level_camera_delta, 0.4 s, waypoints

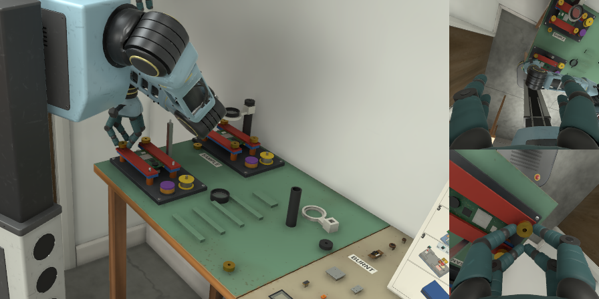R -217 691 1391, 0 100 0, -96 0 27, 21, tips 19 -18 131, 19 19 131, -19 6 130, -19 -6 130. L -232 321 1450, 0 100 0, 86 0 -50, 112, tips 19 66 131, 19 -66 131, -19 -66 131, -19 66 131. Base. Camera 759, 4 45 89, 100 -8 0

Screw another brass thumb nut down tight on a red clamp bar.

R496501500500470500520t500490500i500510500m500517501r500483501 L500500500 B500500500
